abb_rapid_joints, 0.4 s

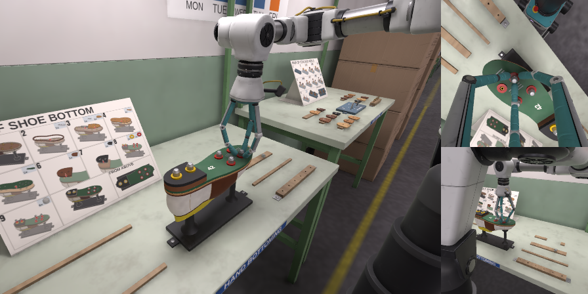R joints 80 32 -90 105 -100 87 163, 435 -31 190, 0 0 -100, 0 100 0, 19, tips 0 -16 200, 14 8 200, -13 8 200. Torso joints 455. Base. Camera 242 495 482, 39 -80 -45, -89 -46 5
MoveAbsJ [80.4,31.8,-90.1,104.5,-99.6,87.0,162.7], vmax, fine, tool0;
g_MoveTo 19.2;
Set_thumb [0.0,-16.4,199.8];
Set_index [14.1,7.9,199.8];
Set_middle [-13.1,8.1,200.0];
Set_torso [455.5];
Set_base [0.0,0.0,0.0];

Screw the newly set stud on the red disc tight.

MoveAbsJ [81.8,31.7,-91.8,104.6,-99.0,85.9,128.6], vmax, fine, tool0;
g_MoveTo 20.6;
Set_thumb [0.0,-16.8,199.8];
Set_index [13.9,7.6,199.8];
Set_middle [-13.6,8.3,200.0];
Set_base [0.0,0.1,0.0];
